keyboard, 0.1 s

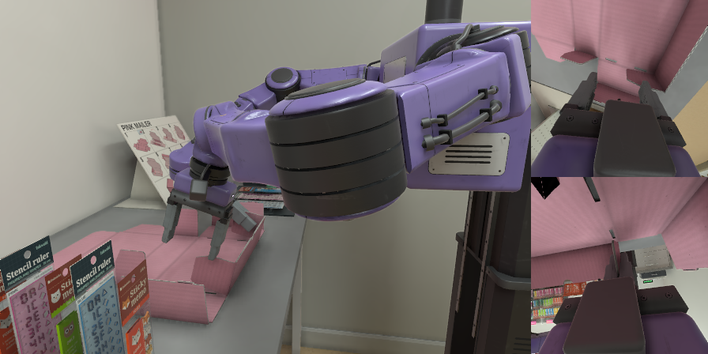R -40 310 822, 74 66 -15, 20 0 98, 6. L -132 257 591, -29 96 6, 94 29 -19, 77. Base. Camera 358, 0 23 97, 100 1 0

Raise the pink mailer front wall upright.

R> x6
